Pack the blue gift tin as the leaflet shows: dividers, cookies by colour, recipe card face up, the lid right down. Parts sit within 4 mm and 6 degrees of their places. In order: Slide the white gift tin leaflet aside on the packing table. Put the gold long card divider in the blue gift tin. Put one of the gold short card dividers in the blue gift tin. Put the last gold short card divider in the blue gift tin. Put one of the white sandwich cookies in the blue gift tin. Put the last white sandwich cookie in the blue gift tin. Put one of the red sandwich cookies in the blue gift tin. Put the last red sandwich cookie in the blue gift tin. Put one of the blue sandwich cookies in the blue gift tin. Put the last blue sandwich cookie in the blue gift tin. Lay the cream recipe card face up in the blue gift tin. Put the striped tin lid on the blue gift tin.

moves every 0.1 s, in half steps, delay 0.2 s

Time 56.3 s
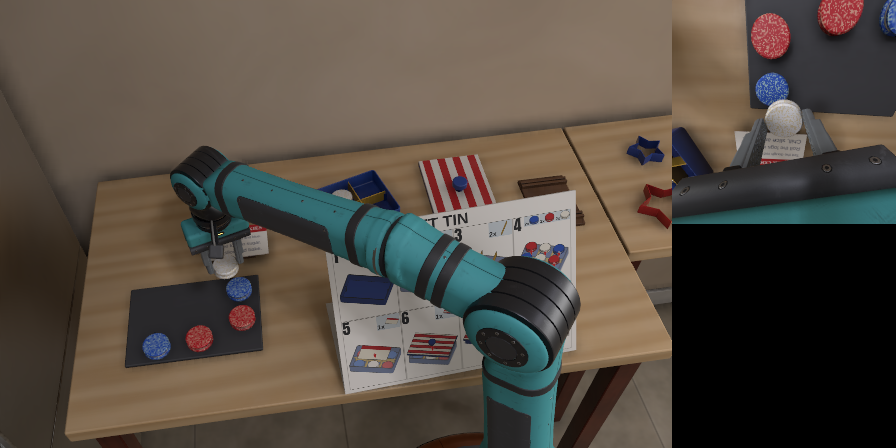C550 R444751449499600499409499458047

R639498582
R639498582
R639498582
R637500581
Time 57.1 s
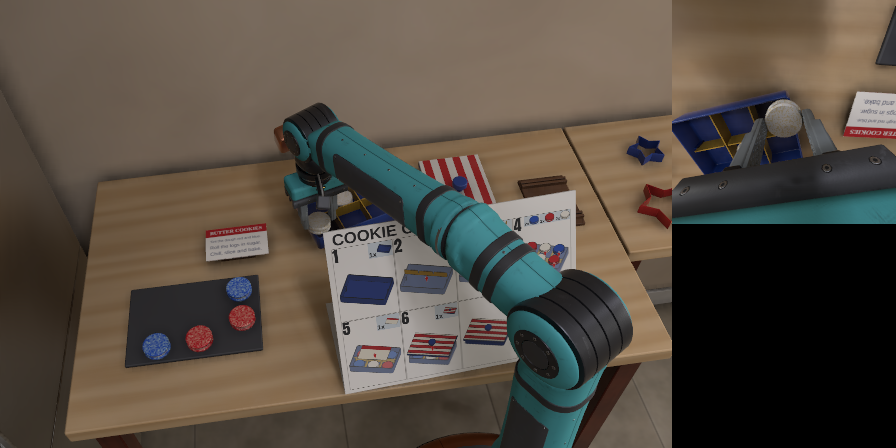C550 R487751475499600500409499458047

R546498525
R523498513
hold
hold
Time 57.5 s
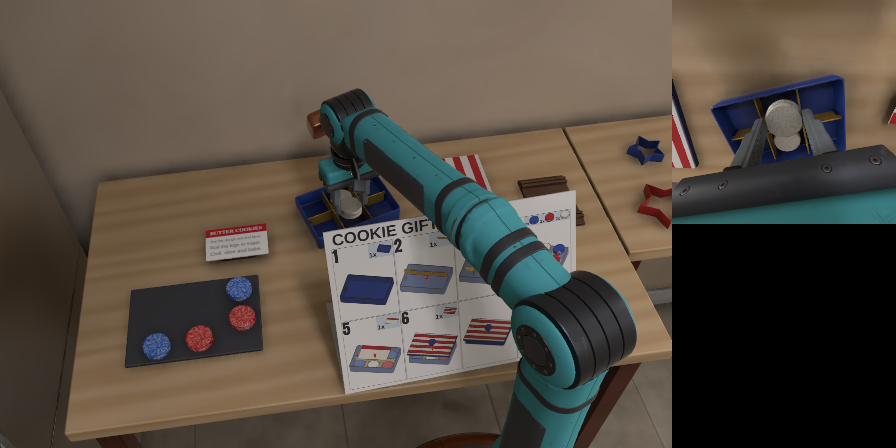C550 R499751482500600500409500458047

hold
R501510498
R501522498
R503530499
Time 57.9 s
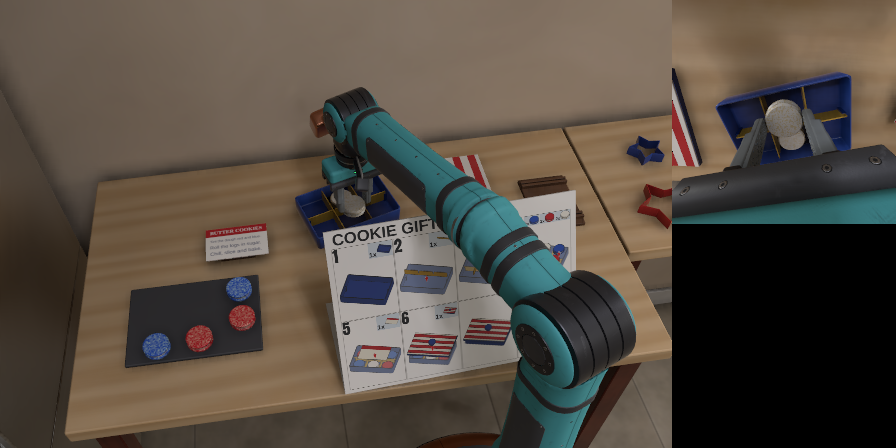C550 R499752483500600500409500458047

R503530499
R503526499
R502522496500500500510
R502514496500500500504
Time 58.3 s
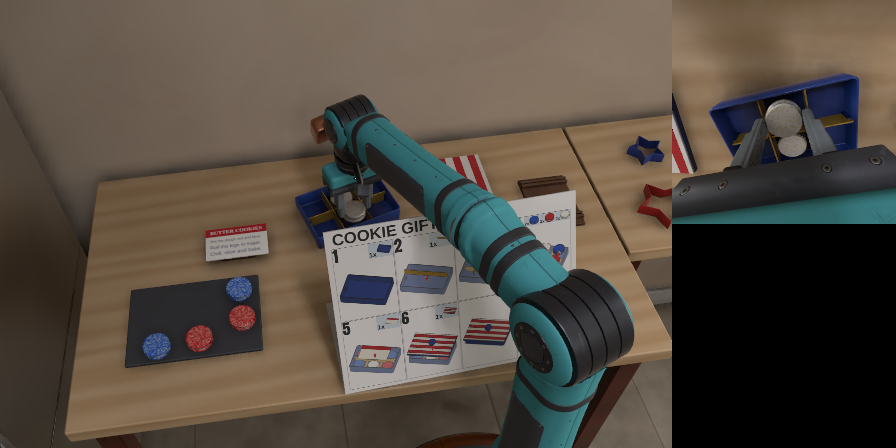C550 R499757483500600500409500458047

hold
hold
hold
hold
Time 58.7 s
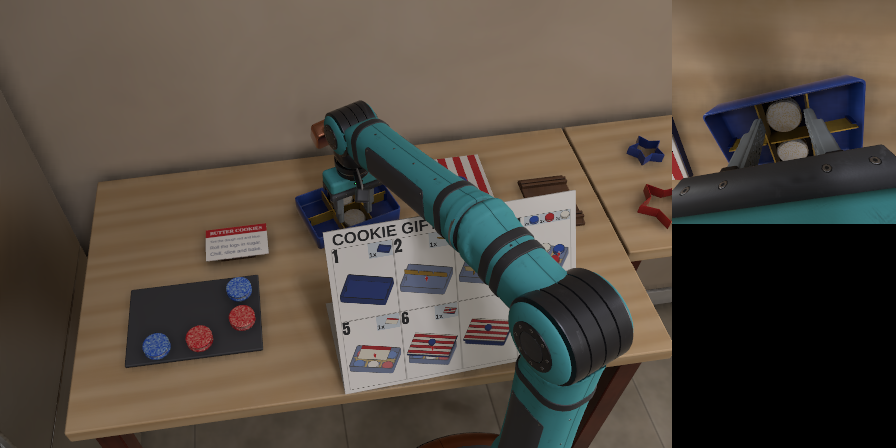C550 R499759483500600500409500458051

R501478498
R495458491500498500500
R471444467500496500500
R443444438500492500513
R417460410500488500500
R400474394500486500500
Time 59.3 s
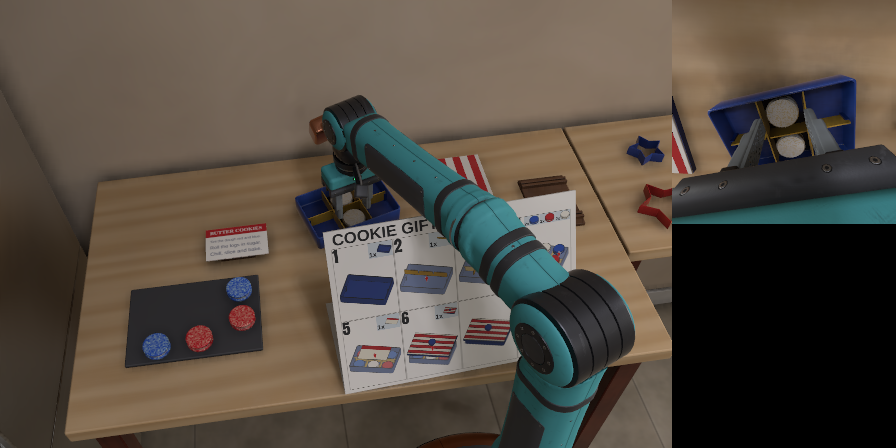C550 R496752479500600500410500457054

R394486386499486502500
R392490384499486502500
R393496381499484502500
R392498379499484502500
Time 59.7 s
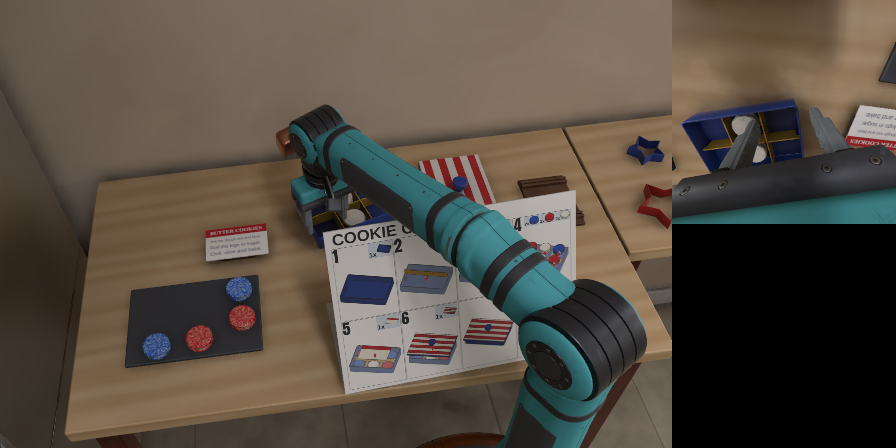C550 R479749462500600500414501450064

R393504376499484502500
R394508377499486502500
R399512378499486502500
R406516387499486502500
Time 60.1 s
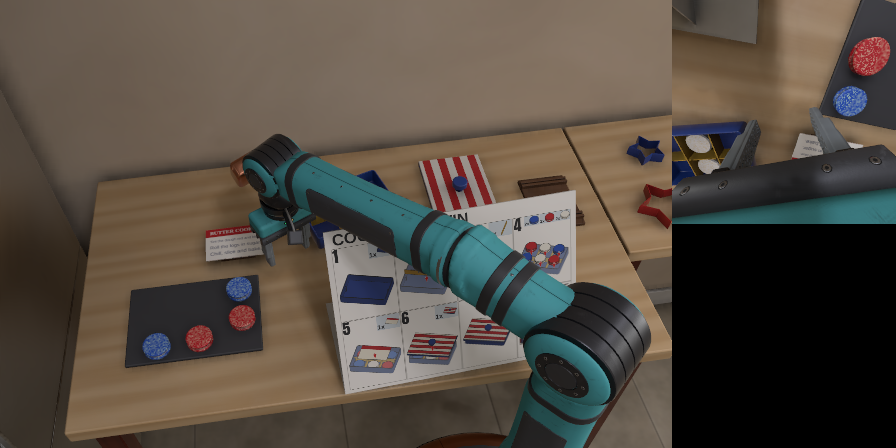C550 R464749445500600501418501443064

R423514406499488502500
R444512429499492502500
R468506457
R487502479499498502500
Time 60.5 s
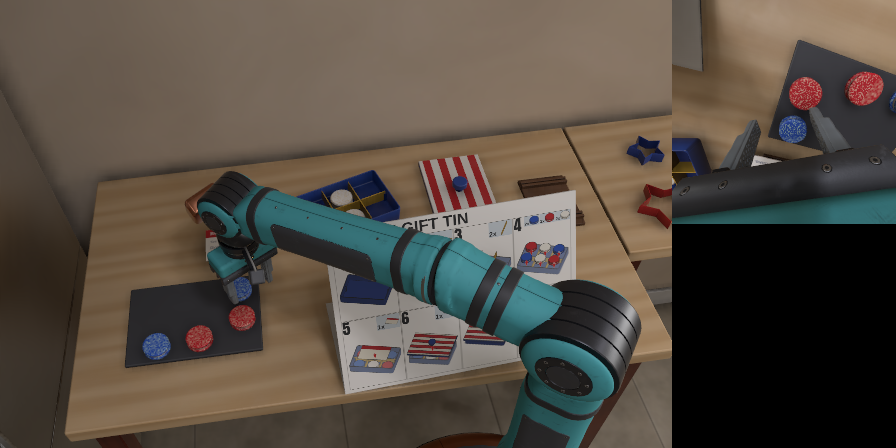C550 R448752427500600501423501437064

hold
hold
hold
R503510497
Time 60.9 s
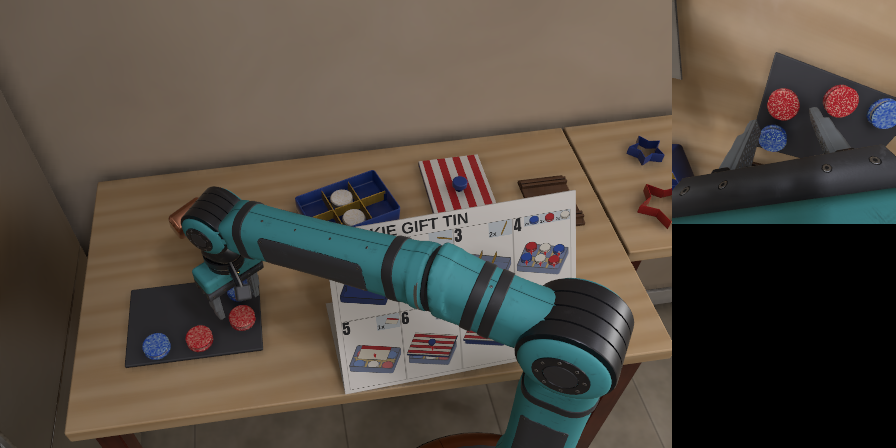C550 R446752424500600500423500436064

R503522497
R501532496
R500536497
R500534497
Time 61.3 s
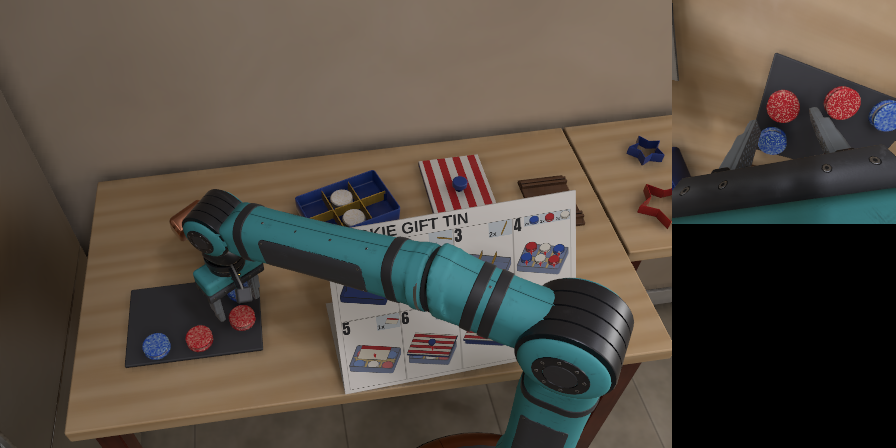C550 R446756424500600500423500436064

R501530498
R501518498
hold
hold
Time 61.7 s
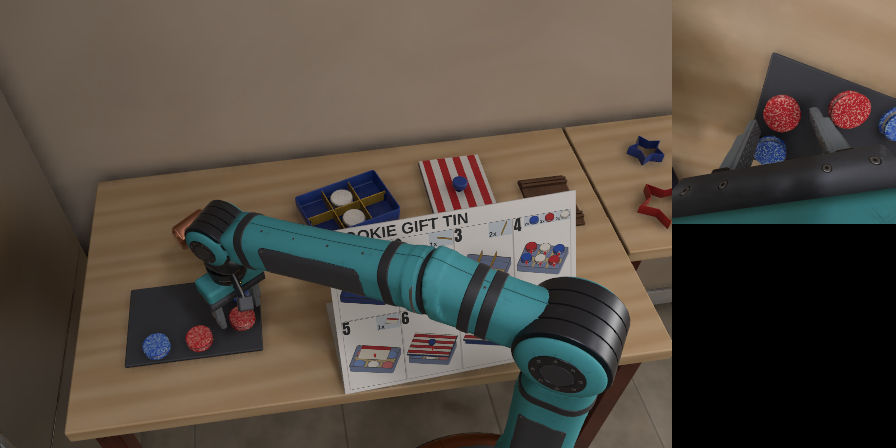C550 R446760424500600500423500436064

R503498497500500500480
hold
hold
R501498498
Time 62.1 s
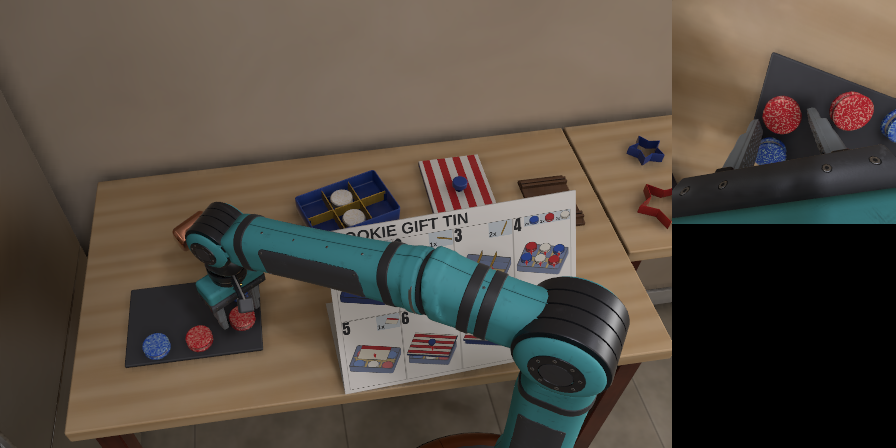C550 R446761424500600500423500436047

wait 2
R503476500
R506454505
R524436528500494500500
R545432558500488500500
R571448589500482500500
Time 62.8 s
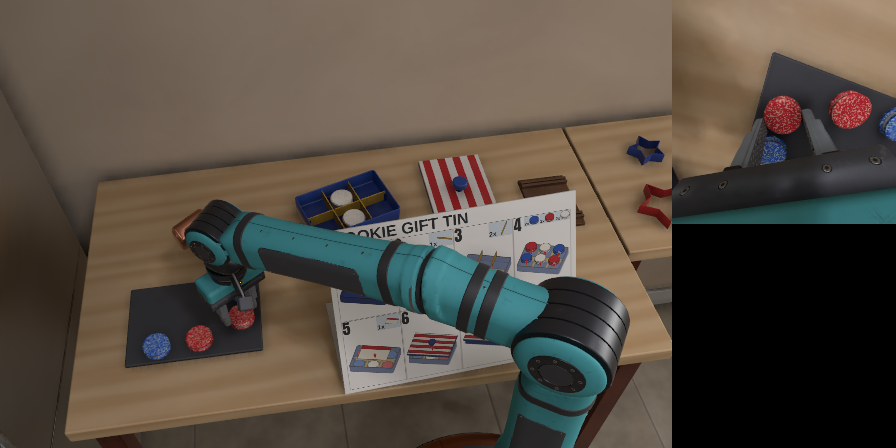C550 R446757424500600500423500436047

R589466610500478500500
R602484619500476500500
R610494622503474500500
R614498621503474500500
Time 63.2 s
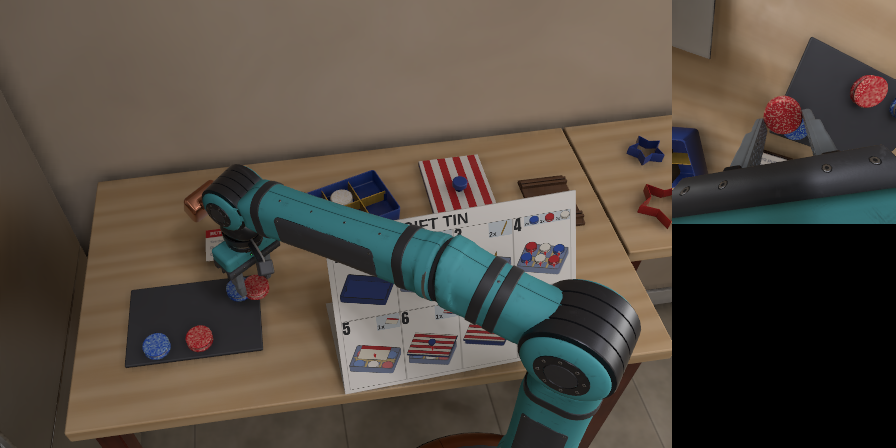C550 R457749439500600499430499429047

R619500617502474499500
R624500613502474499500
R626502610502472499500
R629504607502472499500
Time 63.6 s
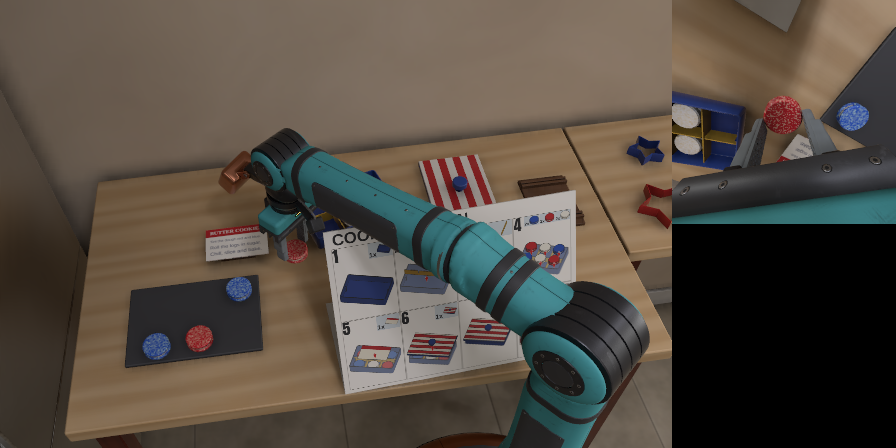C550 R475749458499600499441499419047

R628506606502472499500
R625508603502474499500
R620506597502476499500
R601504579502480499500
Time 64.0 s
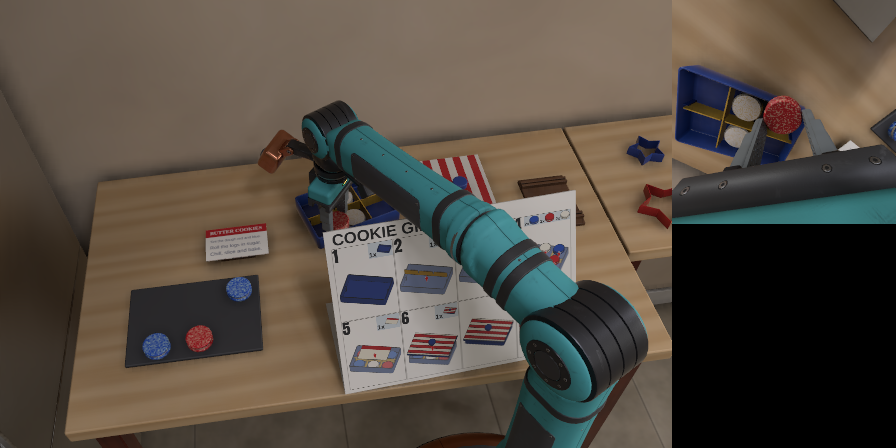C550 R495750476499600499454499411047

R576502558501484497500
R544502534
R521500515
hold
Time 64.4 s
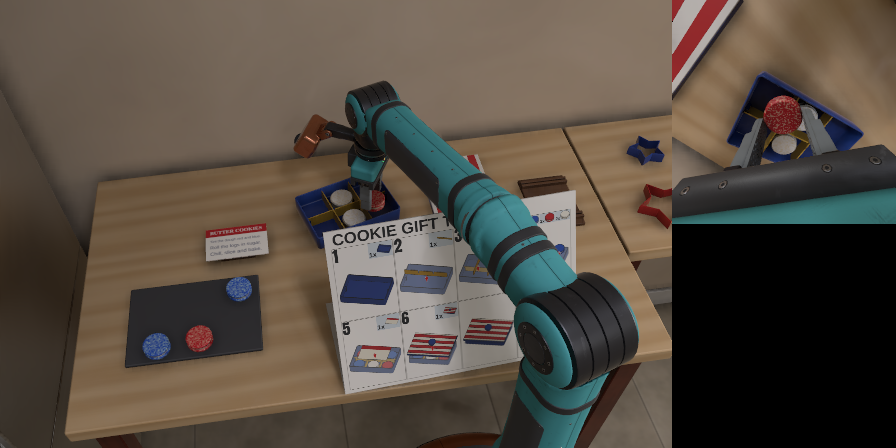C550 R511751488499600499464499407047

hold
hold
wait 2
R501498497
hold
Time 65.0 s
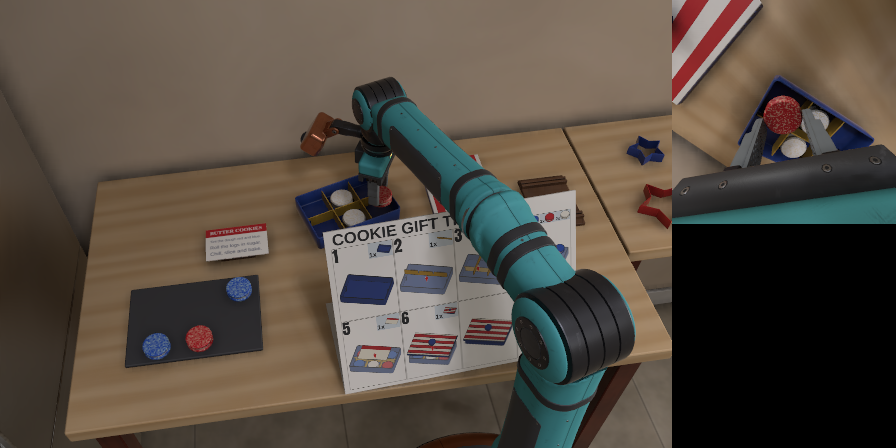C550 R512751490500600500465500406047

hold
R501510497
R501522497
R501530497
R499530498
R499526498
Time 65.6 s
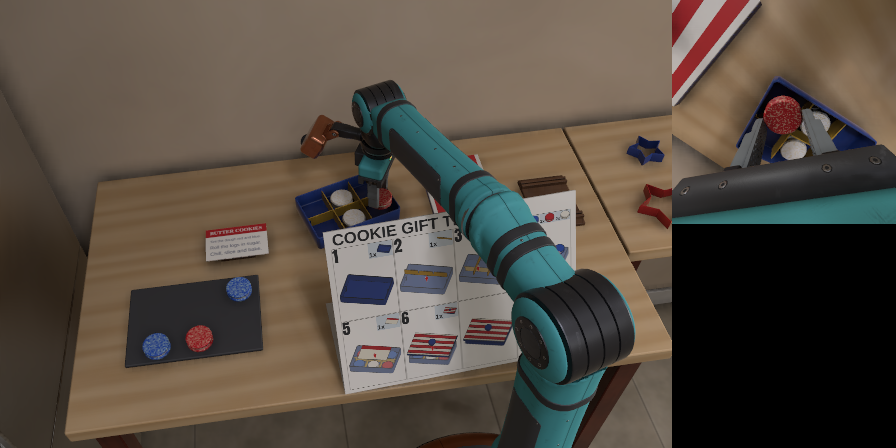C550 R512754490500600500465500406047

R501524497501500502504
hold
hold
hold
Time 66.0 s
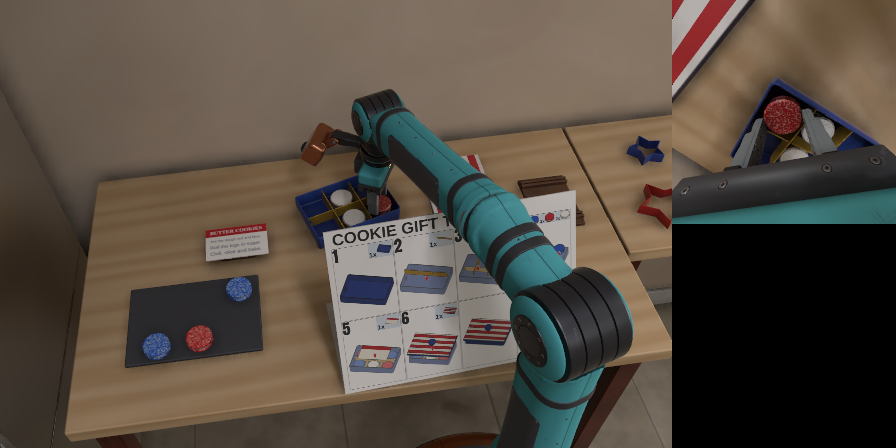C550 R512759490500600500465500406051

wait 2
R499476496
R492456490
R462442465
R430448436500500500513
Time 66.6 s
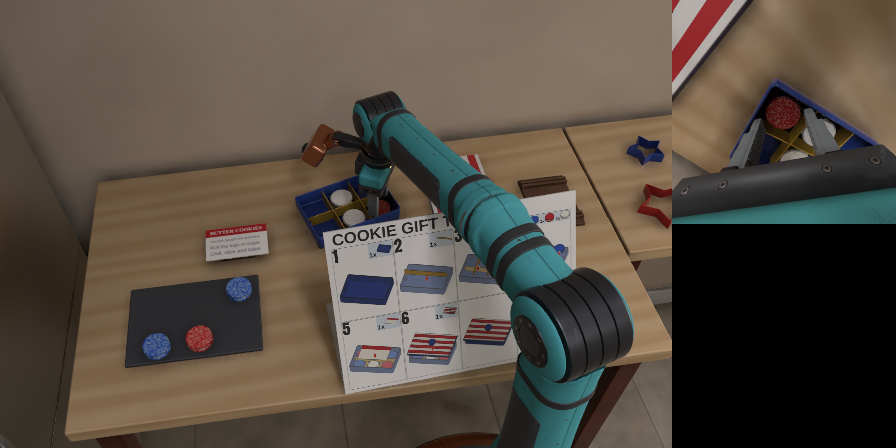C550 R512758489500600500465500406051

R398464409
R382478394
R376488388
R374494384
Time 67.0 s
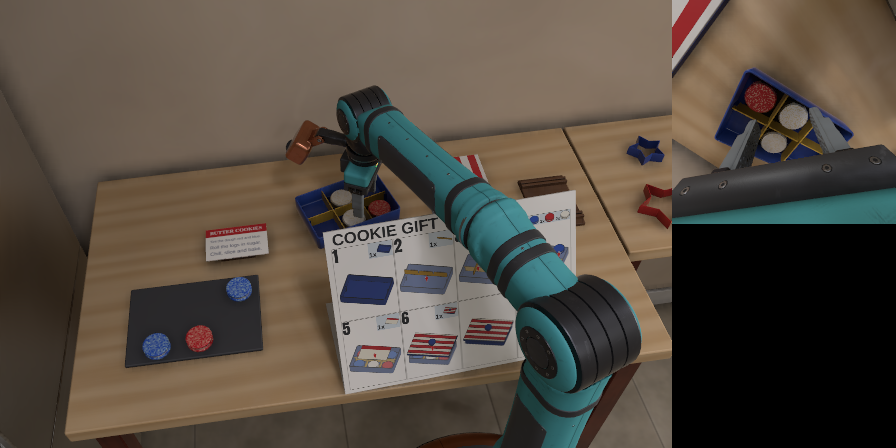C550 R500750480500600500465500406064

R374496384
R374498384
R376498382
R376500382
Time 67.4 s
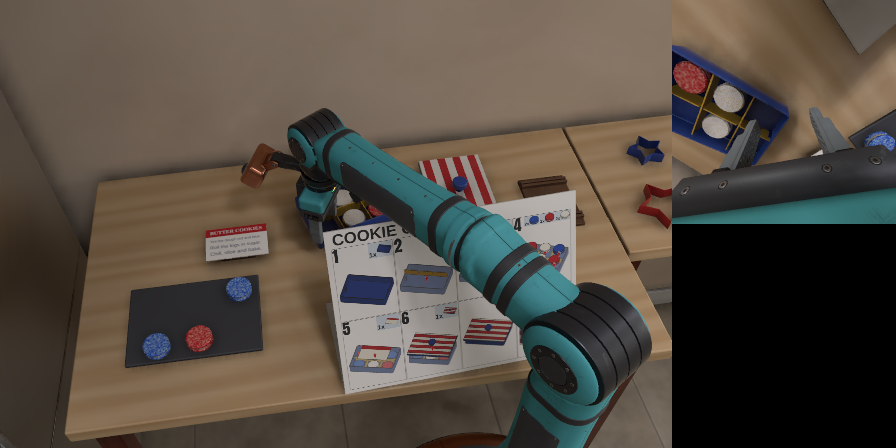C550 R480749462500600500466500406064

R377502379
R377504379
R379508378
R381508378
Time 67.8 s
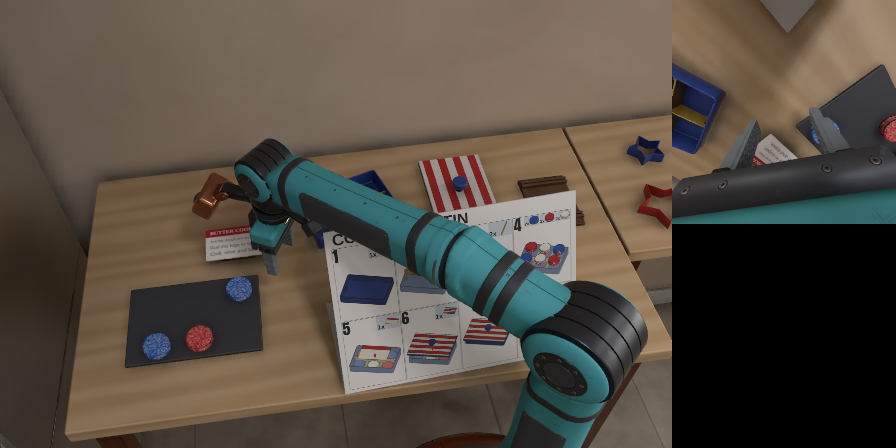C550 R457749440500600500465501406064

R385510378
R391510382
R410510401
R432506425
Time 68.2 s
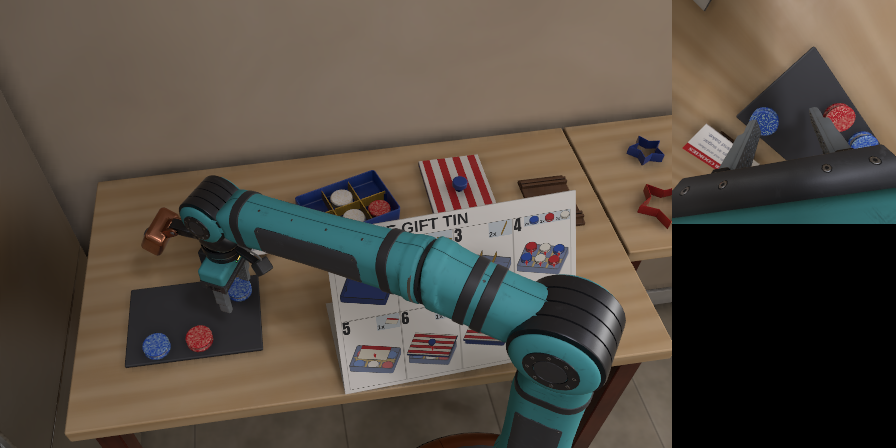C550 R440751424500600500466501406064

R461504457
R482502479
hold
R501498496500500500500
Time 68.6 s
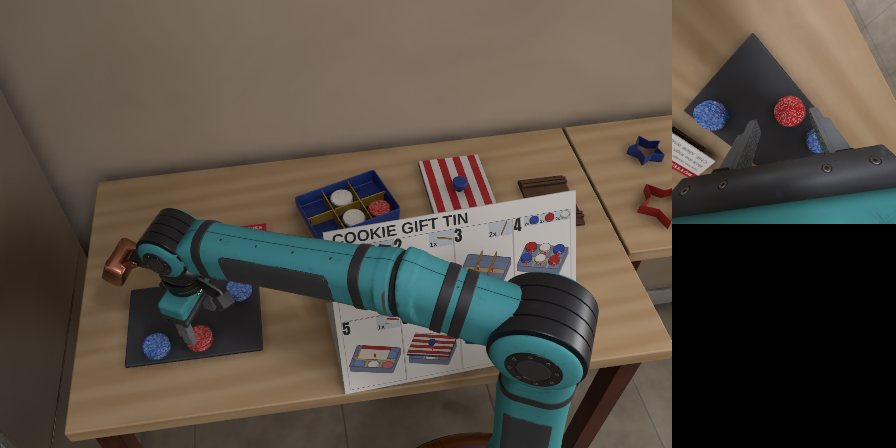C550 R429752412500600500466500406064

hold
hold
R501516497
R501534497
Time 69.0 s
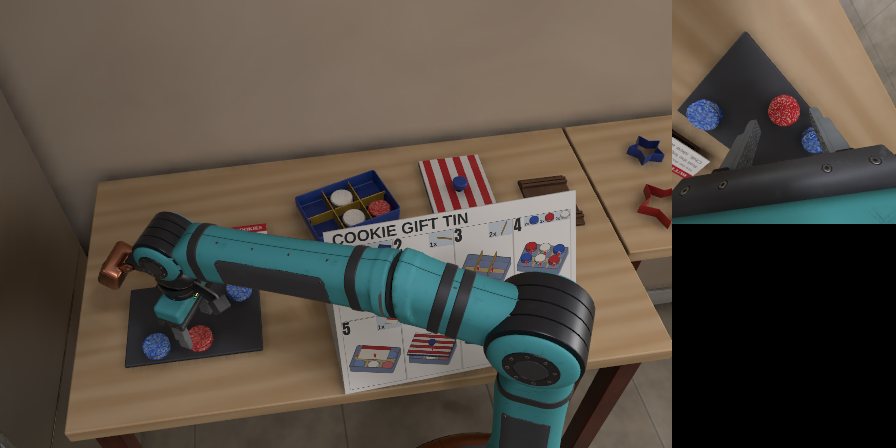C550 R429752412500600500466500406064

R501548497
R502546499
R504530499
hold
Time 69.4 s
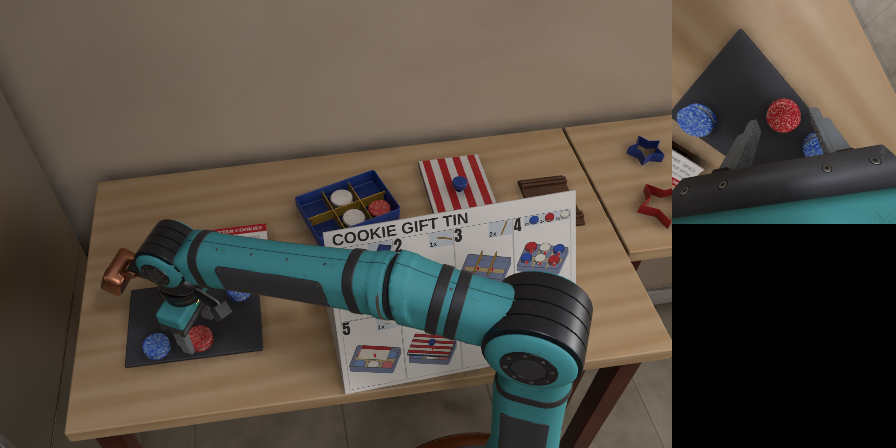C550 R429759412500600500466500406064

hold
R501498497500500500480
hold
hold
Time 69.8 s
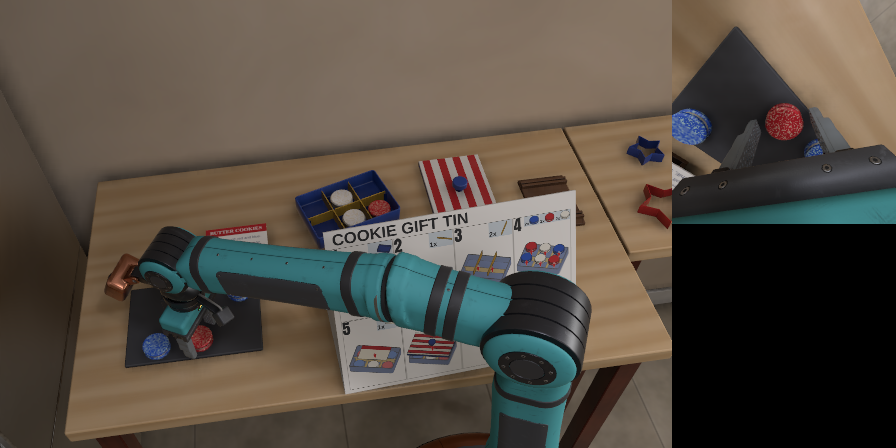C550 R429761412500600500466500406054

hold
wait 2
R502478499
R506456504
R522438530
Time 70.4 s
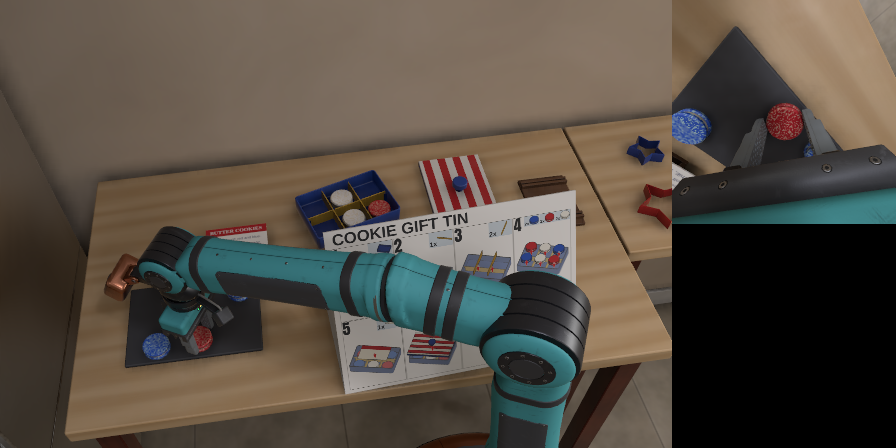C550 R429761412500600500466500406047

R544438561
R565454596
R579474618
R588490630
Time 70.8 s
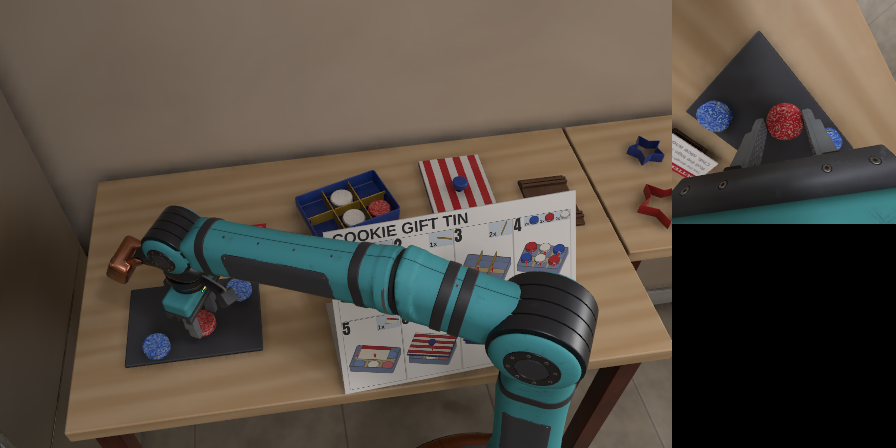C550 R434752420500600500466500406047

R592498635
R592500635
R593500636
R591500637
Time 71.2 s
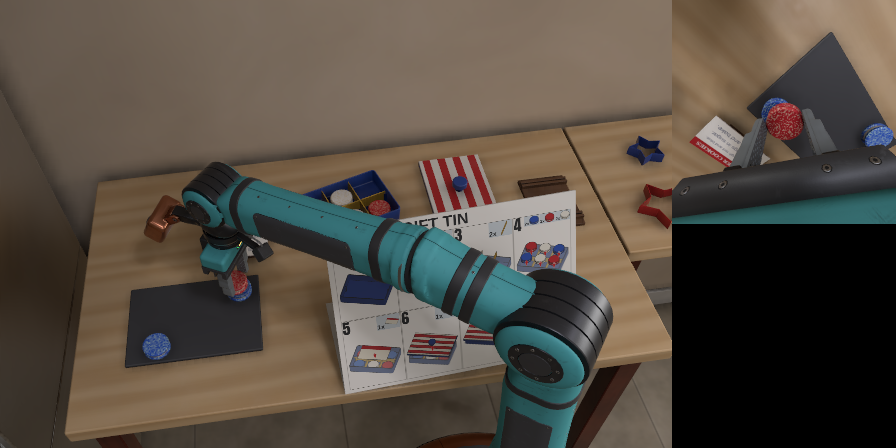C550 R448751441500600499465499406047

R591500637
R591500637
R591500637
R589498633
